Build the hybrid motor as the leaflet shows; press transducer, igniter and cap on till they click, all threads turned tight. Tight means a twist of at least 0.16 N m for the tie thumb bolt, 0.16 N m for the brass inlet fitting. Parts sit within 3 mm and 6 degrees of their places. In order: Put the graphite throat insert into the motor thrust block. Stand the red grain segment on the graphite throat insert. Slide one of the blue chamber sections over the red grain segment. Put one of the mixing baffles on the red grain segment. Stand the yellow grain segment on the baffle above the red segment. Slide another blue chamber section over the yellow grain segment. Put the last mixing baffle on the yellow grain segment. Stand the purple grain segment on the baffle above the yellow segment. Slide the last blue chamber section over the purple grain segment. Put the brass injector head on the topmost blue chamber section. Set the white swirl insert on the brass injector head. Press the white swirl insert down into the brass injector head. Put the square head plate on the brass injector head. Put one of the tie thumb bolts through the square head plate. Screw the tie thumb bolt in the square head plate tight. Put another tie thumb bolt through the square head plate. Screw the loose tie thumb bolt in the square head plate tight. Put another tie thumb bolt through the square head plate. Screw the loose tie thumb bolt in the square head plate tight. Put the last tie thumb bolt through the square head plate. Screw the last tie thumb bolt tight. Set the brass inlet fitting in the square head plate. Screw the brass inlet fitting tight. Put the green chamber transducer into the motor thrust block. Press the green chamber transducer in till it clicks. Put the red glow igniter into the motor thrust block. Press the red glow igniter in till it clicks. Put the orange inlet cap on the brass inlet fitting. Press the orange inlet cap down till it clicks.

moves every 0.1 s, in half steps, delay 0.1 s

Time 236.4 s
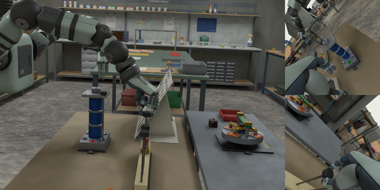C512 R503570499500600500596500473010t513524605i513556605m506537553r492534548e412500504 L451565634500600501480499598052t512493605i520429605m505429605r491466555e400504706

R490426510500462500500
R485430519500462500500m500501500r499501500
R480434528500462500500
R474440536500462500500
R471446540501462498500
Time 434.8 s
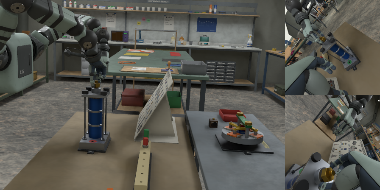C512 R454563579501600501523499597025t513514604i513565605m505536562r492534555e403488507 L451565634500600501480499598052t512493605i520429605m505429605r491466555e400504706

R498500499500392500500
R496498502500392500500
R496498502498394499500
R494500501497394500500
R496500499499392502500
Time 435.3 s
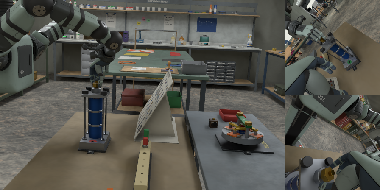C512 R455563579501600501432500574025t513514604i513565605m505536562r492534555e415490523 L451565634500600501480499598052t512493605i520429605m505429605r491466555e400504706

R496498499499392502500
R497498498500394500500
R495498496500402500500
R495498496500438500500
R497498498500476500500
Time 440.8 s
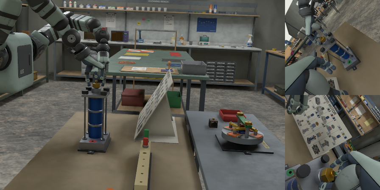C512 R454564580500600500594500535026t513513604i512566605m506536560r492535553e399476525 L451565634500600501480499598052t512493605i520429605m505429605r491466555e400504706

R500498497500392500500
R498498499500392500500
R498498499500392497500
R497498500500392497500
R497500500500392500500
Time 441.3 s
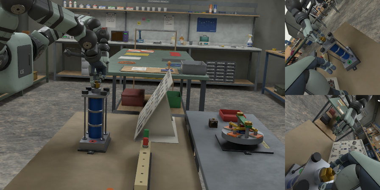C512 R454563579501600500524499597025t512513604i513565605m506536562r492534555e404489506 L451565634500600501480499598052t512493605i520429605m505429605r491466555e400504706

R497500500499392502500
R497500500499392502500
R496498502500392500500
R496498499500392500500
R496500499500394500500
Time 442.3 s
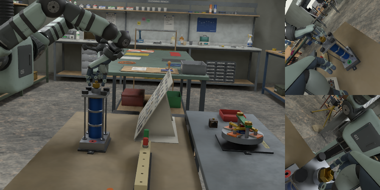C512 R454564580500600501400500496025t512513604i513565605m506536562r492534555e418490551 L451565634500600501480499598052t512493605i520429605m505429605r491466555e400504706

R498500493
hold
R498498499500504500500t500502500i500499500
R497498500500514500500t500505500i500495500
R498498499500524500500t500508500i500492500
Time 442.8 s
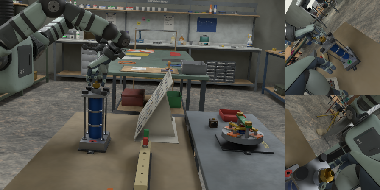C512 R454563579500600501401500487024t512514604i513564605m506536562r492534555e417490554 L451565634500600501480499598052t512493605i520429605m505429605r491466555e400503706

R498500496500522500500t500502500i500499500
R498500496500514500500t501506499i501495499m500500499
R497498498500508500500t500499500i500499500m499500500
R497498500501514498500t500503500i500496500
R498500499501546498500t500498500m500500501
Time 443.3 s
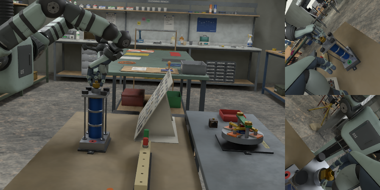C512 R454563579500600500400500501015t513520604i513558605m505536562r492534555e418490549 L451565634500600501480499598052t512493605i520429605m505429605r491466555e400504706

R498500496501582498500t500501500i500499500
R498500496502600501500t501509498i501492498m500500499r500500499
R498498496502604501500t502517496i502485495m500500497r500500497e489506389
R498498499500604500500t502519495i502481494
R497498498500604500500t502515496i502484495m500500497
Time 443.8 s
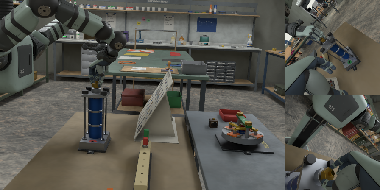C512 R454564579500600501431500572013t512521604i513557605m505536561r492534553e417491529 L451565634500600501480499598052t512493605i520429605m505429605r491466555e400503706

R498498499501604498500t502513497i502486496m500500497r500500498
R498498499501604498500t501507499i501493499r500500498
R498498499501604498500m500500497r500500498
R498498499500604500500i500492498r500500498e465494464
R498498499500604500500t502509498i500491497m500500497r500500498
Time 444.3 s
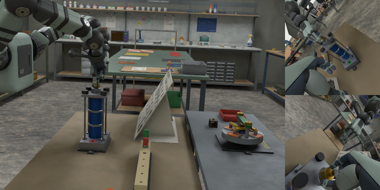C512 R454564579501600500509500600014t512521604i514557605m505536557r492534551e407491507 L451565634500600501480499598052t512493605i520429605m505429605r491466555e400503706

R498498499500604500500i501490497r500501498
R498498499501604498500t502510497i501488497r500501498
R497498500501604498500t501508498i501490498m500501499
R497498500500604500500m500501499r500501499
R499498502500604500500t501507499i501491498
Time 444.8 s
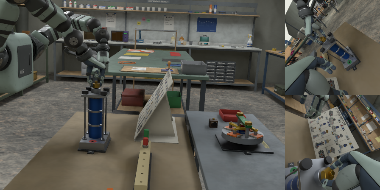C512 R454564579500600500591500542013t513521604i512558605m505537554r492535548e401481514 L451565634500600501480499598052t512493605i520429605m505429605r491466555e400504706

R498498499501606498500i502490498m500501499e501470634
R498498499501606498500i501491498
R498500499501604498500t501510498i501490498
R497500500501604498500t502512497i502488497
R496500499500604500500t502515496i502486496
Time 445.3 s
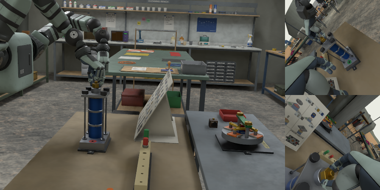C512 R454564579500600500587500451014t512521604i512557605m505538553r492536547e400474547 L451565634500600501480499598052t512493605i520429605m505429605r491466555e400503706

R496500499502598501500t502516496i502484495
R497500500501564498500t502513497i502486496
Rt501507499i501492498r500501499
Rt502509498i502490497
R497498498t502511497i501488496
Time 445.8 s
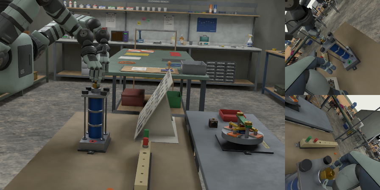C512 R454564579500600500547500412014t512521604i513557605m505538553r492536547e403480565 L451565634500600501480499598052t512493605i520429605m505429605r491466555e400503706

Rt502507498i501492498
Rt501507498
hold
R498498496
hold
hold
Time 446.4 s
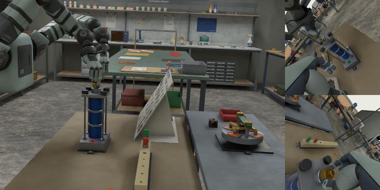C512 R454564579500600500547500412014t513521604i513557605m505538553r492537546e403480564 L451565634500600501480499598052t512493605i520429605m505429605r491466555e400503706

hold
R497498498500498500500t500504499i500496499
R497498498502494501500t500501500i500501500
R497498498502492501500t500499500
R497498498500486500500
R498498496500450500500t500499500i500501500
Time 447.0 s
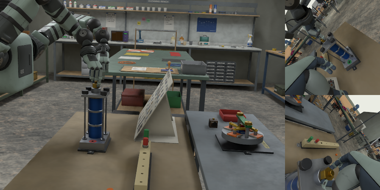C512 R454564579499600501551501414016t513520604i513559605m505538553r492537546e403480563 L451565634500600501480499598052t512493605i520429605m505429605r491466555e400503706

R498498496500412500500t500499500
R498498496500394500500t500495500i500505500
R497498498500388500500t500495500i500505500m500499504r500499504
R498500499500388500500m500500505r500497505
R498500499500390500500i500502500m500500505r500499505
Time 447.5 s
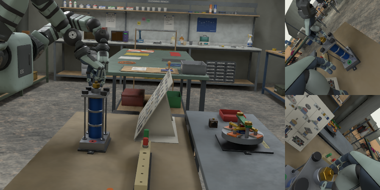C512 R454564579499600500598501481022t513515604i513563605m505537554r492536548e399473544 L451565634500600501480499598052t512493605i520429605m505429605r491466555e400503706

R500500497500390500500m500500505r500499505
R500498497500388500500i500501500m500499504r500499504
R500498497500388500500m500499504
R498498499500388500500r500500502
R497498500500388500500r500500501
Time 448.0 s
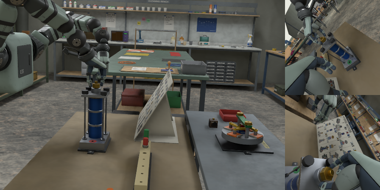C512 R454564579500600500569500573024t513514604i513565605m505536561r492534555e400483511 L451565634500600501480499598052t512493605i520429605m505429605r491466555e400504706

R497498500501388498500e537538491
R499500502501388498500
R498500499500388500500
R497500500500388500500
R496498502500396500500
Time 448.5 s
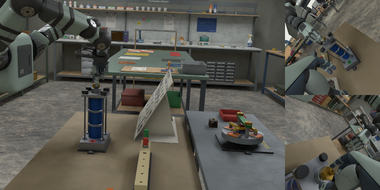C512 R455564579501600501474499597024t513514604i513565605m505536562r492534555e410490511 L451565634500600501480499598052t512493605i520429605m505429605r491466555e400503706

R496498499500432500500
hold
hold
hold
R497500498
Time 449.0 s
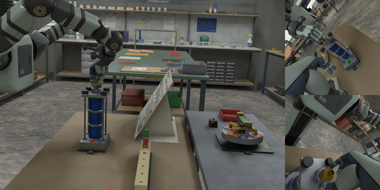C512 R455564579500600501438499579024t513514604i513565605m505536562r492534555e415490523 L451565634500600501480499598052t512493605i520429605m505429605r491466555e400503706

hold
hold
R497500500
hold
R496500499
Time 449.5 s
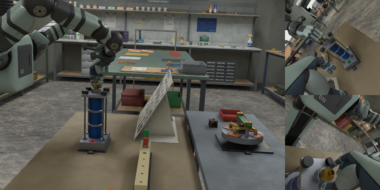C512 R454564579500600501439499579024t513514604i513565605m505536562r492534555e415490523 L451565634500600501480499598052t512493605i520429605m505429605r491466555e400503706

hold
hold
R498498499498490499500t500503500i500497500
R500498500498480499500t500505500i500495500
hold
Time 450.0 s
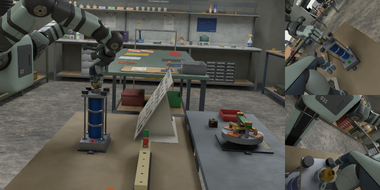C512 R454564579501600501435500576023t513515604i513564605m505536562r492534555e415490523 L451565634500600501480499598052t512493605i520429605m505429605r491466555e400503706

R497500500500500500500t500504500i500495500
R497500498500508500500t500504500i500495500
R497498498500514500500i500495500
R497498498500546500500t500504500i500495500
R497500498500582500500t500505499i500494499
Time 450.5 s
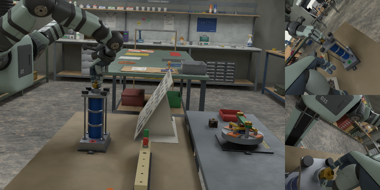C512 R454564580501600500439500579014t512520604i513558606m505536562r492534555e416490524 L451565634500600501480499598052t512493605i520429605m505429605r491466555e400503706

R498498496501600498500t502518495i502482494m500500498r500500498e465508419
R498498496501604498500t504531487i505471486m500500497
R497498498501604498500t505534484i506467483r500500497
R496498499500604500500t506535484i507467483m500500497
R497498500500602500500m500500497r500500498
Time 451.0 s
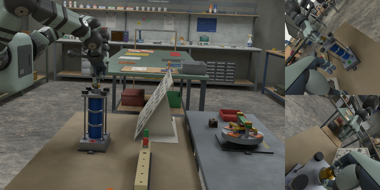C512 R454564579500600500525500597011t511523604i513556605m505537559r492534553e406490507 L451565634500600501480499598052t512493605i520429605m505429605r491466555e400504706

R497498500500602500500r500500498
R497498500501604498500t507534484m500500497r500500498
R497498500498604499500
R497498500498604499500m500500498r500500498
R496498502498604499500m500500498r500500498e497460630
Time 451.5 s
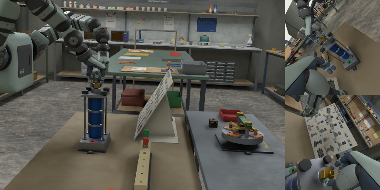C512 R454564579500600500593500537011t512523604i512556605m505537555r492534550e400480517 L451565634500600501480499598052t512493605i520429605m505429605r491466555e400503706

R496498502501604498500
R497500500501604498500
R497500500500606500500m500501499r500501499
R497498500500598500500
R496498502498562499500
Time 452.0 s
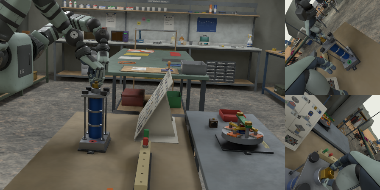C512 R454564579500600501584500446011t512523604i512555605m505537553r492534548e400474549 L451565634500600501480499598052t512493605i520429605m505429605r491466555e400503706

R497500500500526500500
Rr500501499
R497498500499500502500
hold
hold
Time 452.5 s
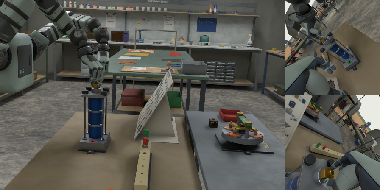C512 R454564579500600500573500431011t512523604i512556605m505538553r492536547e401476558 L451565634500600501480499598052t512493605i520429605m505429605r491466555e400503706

R498498499500496500500t505527490i505474489
R497498498500494500500t502509498i502490498
R497498498502492501500t500499500i500501500
R497498498502486501500
R498500499500454500500
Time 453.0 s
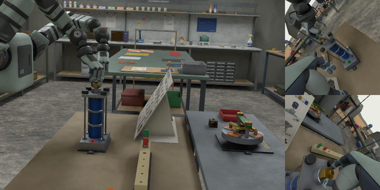C512 R454564579499600500576501435014t512521604i512558606m505538553r492536547e401476557 L451565634500600501480499598052t512493605i520429605m505429605r491466555e400503706

R497500498500420500500t499499500i500500499
R497498495500404500500t499497500i500502500e500494390
R497498495500400500500t500493500i501506500m500499503r500499502
R500500497500398500500t500491500i501508500m500499506r500499504
R500500500500398500500t501495500i501508500m500499506r500499504
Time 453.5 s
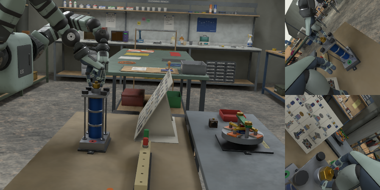C512 R454564579500600500600500505021t512517604i512562605m505537554r492535548e399474535 L451565634500600501480499598052t512493605i520429605m505429605r491466555e400503706

R498500499500400500500i500502500m500500505r500499505
R498498499500400500500t501501500i500499500m500500504r500499505
R498498499500398500500
R498498499500398500500t500501500i500498500
R498500499500398500500
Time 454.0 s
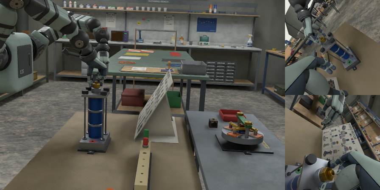C512 R454564579500600500557500582025t513513604i513566605m505536562r492534555e401485508 L451565634500600501480499598052t512493605i520429605m505429605r491466555e400504706

R498500499500404500500e535528507
R497500500501440498500
R497498500501478498500
R496498499500496500500
hold
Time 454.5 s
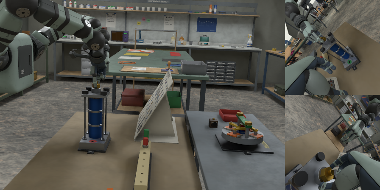C512 R455564579501600501505499600025t513514604i513565605m505536562r492534555e407491507 L451565634500600501480499598052t512493605i520429605m505429605r491466555e400504706

hold
R497500500498504499500t500501500i500498500
R497498500497508500500t500505500i500495500
R497498500500508500500
R497498500500508500500i500495500
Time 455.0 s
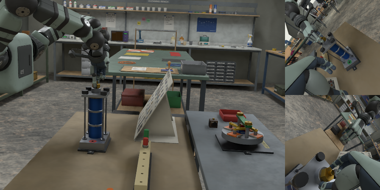C512 R454564579500600500509500600021t513516604i513562605m505536562r492534555e407491508 L451565634500600501480499598052t512493605i520429605m505429605r491466555e400504706

R498498499500508500500t500504500i500495500
R498498499500506500500t500504500i500495500
R498500499500506500500t500504500i500497500
R498500499500506500500t500504500i500500499
Rt500506499i500492498
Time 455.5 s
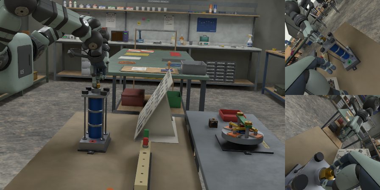C512 R454564579500600500515500599014t513521605i513558606m505536562r492534555e406490507 L451565634500600501480499598052t512493605i520429605m505429605r491466555e400504706

R497498498500502500500t502519494i503479493m500500498r500501498
Rt503531487i505468486m500500497r500500497
Rt504534484i506466483
Ri506466483m500500497r500500498
Rr500500498
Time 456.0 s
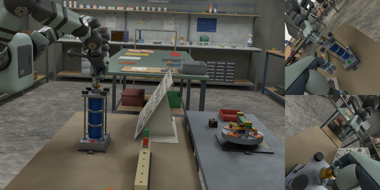C512 R454564579500600500516500599011t513523604i513556605m506536559r492534552e406490507 L451565634500600501480499598052t512493605i520429605m505429605r491466555e400504706

Rm500500497r500500498
R497496498r500500498
hold
Rm500500498r500500498
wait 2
R497496500501512498500m500501498r500501499
R497496500501522498500
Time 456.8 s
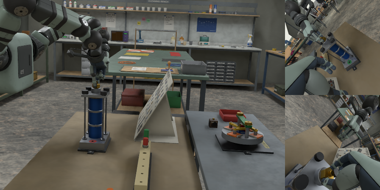C512 R454564579500600500516500599011t512523604i513556605m506536554r492534549e406490507 L451565634500600501480499598052t512493605i520429605m505429605r491466555e400504706

R497496498500526500500
R497496498500528500500
R498498499498528499500t505533484r500501499
R498498499498526499500
R497496500500526500500
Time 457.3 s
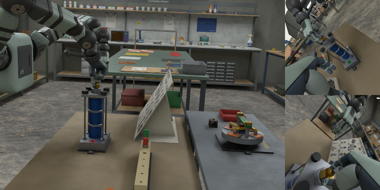C512 R454564579500600500538500592011t512523604i513556605m506537553r492535548e403489506 L451565634500600501480499598052t512493605i520429605m505429605r491466555e400504706

R497496498500528500500
R497496498501528498500
R497498498501526498500
R497498498500526500500
R497498498500528500500
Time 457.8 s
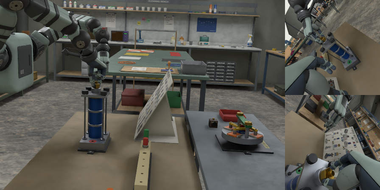C512 R454564579500600500558499582011t510523604i513556605m506537553r492536547e401486507 L451565634500600501480499598052t512493605i520429605m505429605r491466555e400504706

R498498499498528499500
R500496497498526499500t510533484
R498496496500520500500e503494510
R498498496500514500500
R498498496500510500500
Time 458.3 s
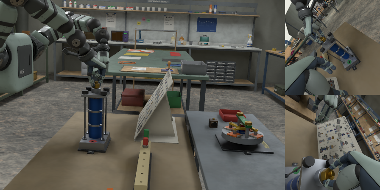C512 R454564579501600500576500565011t508523604i514555605m506537553r492536547e401483510 L451565635500600501480499598052t512493605i520429605m505429605r491466555e400504706

R498496496500510500500t512534484
R498496496500510500500
R498498496498510499500
R497498498500500500500t513534484i505467483
hold
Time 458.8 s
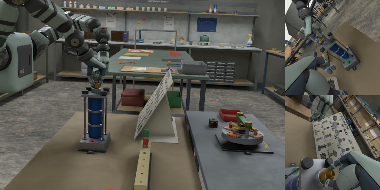C512 R454564579500600501581499559011t508523604i514555605m506537553r492536547e401482512 L451565634500600501480499598052t512493605i520429605m505429605r491466555e400503706

Rt514534483
hold
R497498498
hold
R497498498500502500500
R497498498500506500500t514534483
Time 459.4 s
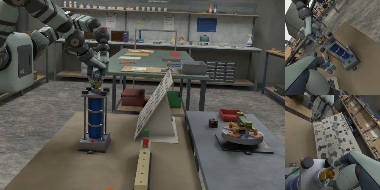C512 R454564579500600501580499560011t509523604i514555605m506537553r492536547e401483511 L451565634500600501480499598052t512493605i520429605m505429605r491466555e400503706

R497498498500508500500
R497498498500508500500
hold
Rt515535482i506468483
hold
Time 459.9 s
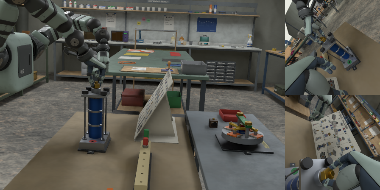C512 R454564579500600501582499557011t510523604i514555605m506537553r492536547e401482512 L451565634500600501480499598052t512493605i520429605m505429605r491466555e400503706

hold
Rt510524491i504478491
R497496498t501506499i501494499
Rt498500500i500501500
R496494502t498499500
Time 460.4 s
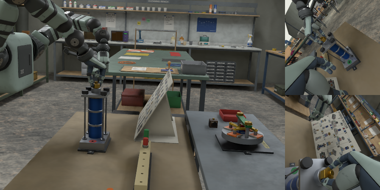C512 R454564579500600501582500557012t512523604i515556606m506537553r492536547e400482512 L451565634500600501480499598052t512493605i520429605m505429605r491466555e400503706

Ri499500500
Rt500499500
Rt500497499i500503499
Rt501492499i500507499m500499504r500499503
Rt502492499i500510499m500499506r500499504
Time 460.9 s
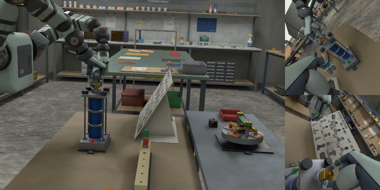C512 R454563579500600501583499556016t510520604i513558606m506537553r492536547e400482513 L451565634500600501480499598052t512493605i520429605m505429605r491466555e400503706

R497500498t502495500i499506500m500499507r500500505
Ri499501501m500500505r500499505
R497502498t501501501m500500504r500499504
Ri500498500r500499503
R498500499
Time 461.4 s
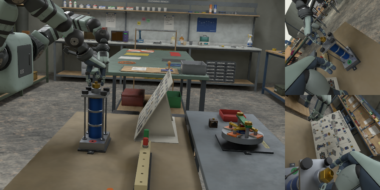C512 R454563579500600501583499556026t512513604i513566606m506536560r492534553e400482513 L451565634500600501480499598052t512493605i520429605m505429605r491466555e400503706

hold
hold
Li499499500m500501500
Lt500504501i498494501m500510496
Lt500510500i496488500m499525484
Lt500515499i494485499m500530469
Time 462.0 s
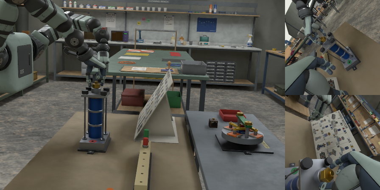C512 R454563579500600501583500556024t512514605i513565605m506536562r492534555e400482513 L451565634500600501480499598052t512494605i519427606m505431605r491466555e400503706

Lt501514498i495488498m501524466
Lm501511475
Lt500504499
Lm500501494
Lm500500496
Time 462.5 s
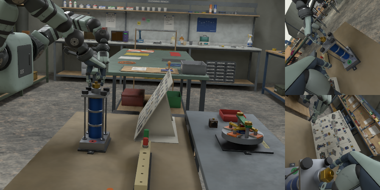C512 R454563579500600501583500556024t512514605i513565605m506536562r492534555e400482513 L451565634500600501480499598060t513510603i513412604m505463566r491466555e400503706

R497486498503502500500 L504502488498494503500t500497501i499504501
R498462496508506503500 L519506469492480507500t500493501i499507501
R503440492513510506500 L537512447490470510500t500490501i500509501
R511424486515512507500 L551518426488468511500t500489501i500509500
R530444472515510507500 L560522412488468511500t500489500
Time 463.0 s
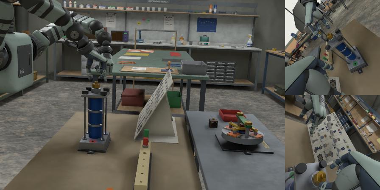C512 R455555579498600507585498552024t512514605i513565605m506536562r492534555e397481510 L457567626494600495465503594047t513503605i513423607m505463562r491466555e404503703

R553494455513510506500 L561522410488468511500t500489500
R570538443513510506500 L561524410487468510500t500489500i500503499
R574556442513510506500 L562524412488468508500t500490500i500506499
R570560443513510506500 L561526413488468508500t500498500i500509500
R566560445515510504500 L558526414487468510500t500498500i500504500e558534426
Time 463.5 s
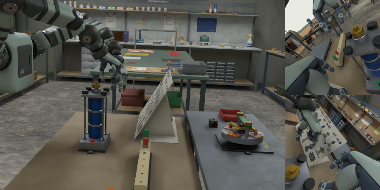C512 R471558566493598520590497543024t512514605i513565605m506536562r492534555e400488502 L473573602487598482439506579028t513487605i513431605m505463562r491466555e422505686

R565562447516512505500 L556526414487468510500t500498500i500504500e554540425
R565564447515512507500 L557528415487468510500i500503500
R565566450513510506500 L560530415488468508500i500505499
R564568451513510506500 L559532416488468508500t500491498i501512498m500500498r500500499
R561570452515510504500 L556532417487468510500t500498500i500503500m500501500r500500501
